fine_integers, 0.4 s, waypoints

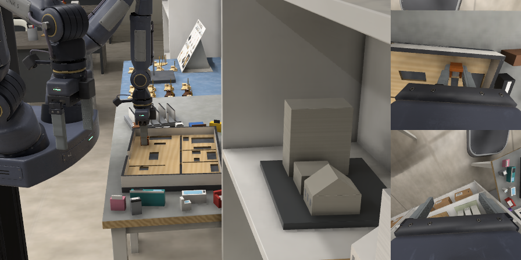R 386 -431 338, 0 0 -100, 0 100 0, 110. L 258 318 43, 1 0 -100, -26 96 0, 27. Base. Camera 888 -1392 709, -24 91 -33, 97 25 -2
38568,-43072,33804,0,-31399,-5,11000,25801,31797,4273,-4151,31067,-49,2744,0,0,0

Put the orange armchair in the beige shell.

38593,-43027,33796,1,-31406,10,11000,25766,31839,4076,-4144,31081,-51,3844,-18,-10,0
